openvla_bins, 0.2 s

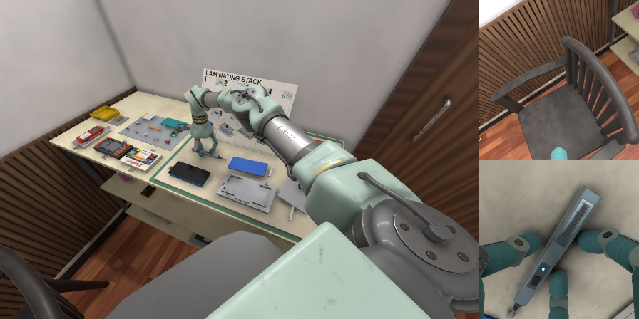R -158 -42 794, -3 73 68, 39 -62 68, 38, tips 0 -26 147, 24 14 146, -24 13 146. L -589 220 123, -61 -1 80, 57 -70 43, 142, tips 0 82 147, 71 -41 147, -71 -41 147. Base. Head -33 47. Camera 577, 0 -68 -73

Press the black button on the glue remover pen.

128 128 128 128 128 128 77 128 128 128 128 128 128 128 128 128 128 128 128 128 128 128 255 128 128 128 128 128 128 128 128 128 128 128 128 128 128
